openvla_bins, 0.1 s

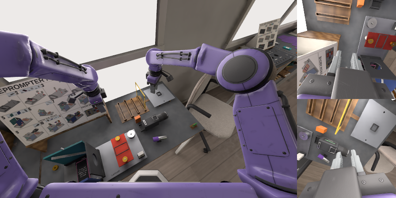R 33 -58 660, 0 62 79, 43 -71 56, 26. L -247 45 580, -1 63 78, 43 71 -57, 29. Base. Head 0 52. Camera 1529, 0 -62 -78

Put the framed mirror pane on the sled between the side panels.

128 128 128 128 128 128 70 128 128 128 128 128 128 78 130 128 125 128 128
